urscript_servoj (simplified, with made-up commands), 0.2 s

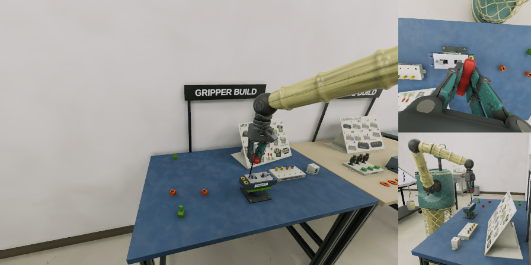R joints 162 31 20 113 -38 -64 35, 636 -262 233, 1 2 -100, 7 100 2, 19. Torso joints 525. Base. Camera 143 -3 560, 92 -3 -39, -3 -100 0
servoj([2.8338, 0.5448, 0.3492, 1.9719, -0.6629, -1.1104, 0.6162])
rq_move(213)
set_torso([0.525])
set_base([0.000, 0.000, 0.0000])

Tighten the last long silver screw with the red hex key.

servoj([2.8681, 0.4300, 0.2493, 1.9684, -0.5397, -1.0655, 0.9769])
rq_move(255)
set_base([0.000, 0.000, 0.0001])
